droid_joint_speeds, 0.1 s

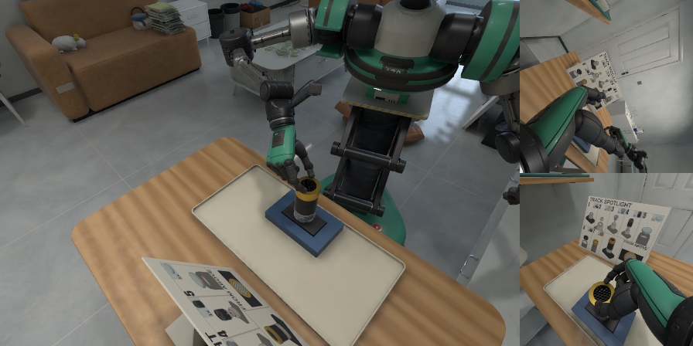R joints 76 63 -70 116 64 -46 70, 544 -107 173, 2 58 -82, 100 -1 2, 24, tips 16 19 124, 17 72 125, 6 44 65, -10 41 57, -21 41 52. L joints 15 32 24 118 97 -64 70, 494 239 334, 12 -98 17, -95 -6 32, 96, tips 15 12 123, 21 -106 124, 4 -106 125, -13 -107 122, -28 -104 102. Torso joints 204. Base. Camera 991 10 667, -62 -33 -71, -44 90 -3

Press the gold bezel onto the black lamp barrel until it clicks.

[0.17, 0.02, -0.09, 0.01, 0.09, -0.03, 0.01, 0.91, 0.003, -0.027, 0.005, 0.001, 0.025, 0.005, 0.000, 0.000, 0.000, 0.000, 0.000, 0.000, 0.000, 0.000, 0.000, 0.00, 0.00, 0.00, -0.01, 0.01, 0.00, -0.01, 0.00, 0.000, 0.000, 0.000, 0.000, 0.000, 0.000, 0.000, 0.000, 0.000, 0.000, 0.000, 0.000, 0.000, 0.000, 0.000, 0.001, 0.000, 0.000, 0.00]
